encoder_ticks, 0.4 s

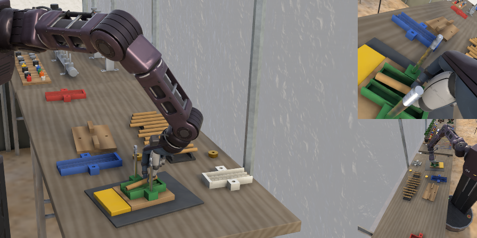R joints 67 120 -129 85 -22 61 55, 36 -479 54, -16 15 -97, 68 73 0, 1, tips 13 30 105, 13 50 105, 6 37 56, -9 35 49, -18 35 45. Torso joints 707. Base. Camera -1135 -868 676, 90 24 -35, 26 -96 2
2806,3415,576,3020,1792,2743,2676,1,13,30,105,13,50,105,6,37,56,-9,35,49,-18,35,45,707,0,0,2048

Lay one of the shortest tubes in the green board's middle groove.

2813,3409,565,3014,1795,2741,2672,6,13,25,105,12,54,106,6,37,55,-9,35,49,-17,35,45,707,0,0,2048
